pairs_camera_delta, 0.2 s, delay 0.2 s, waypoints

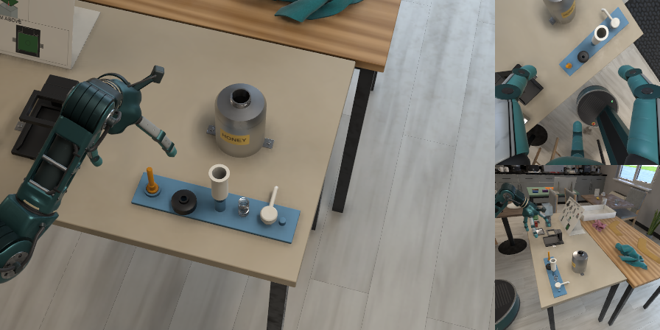R -206 -53 1487, 17 42 89, 5 90 -43, 140, tips 0 -78 153, 68 39 153, -68 39 153. Base. Camera 2275, 1 -54 -84

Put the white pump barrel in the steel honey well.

position x=+36 y=+20 z=+10 rotation rx=-3.0 ry=+1.8 rz=-15.1 grip=-29 thumb thumb_x=+0 thumb_y=+12 thumb_z=+0 index index_x=-15 index_y=-8 index_z=+0 middle middle_x=+15 middle_y=-8 middle_z=+0
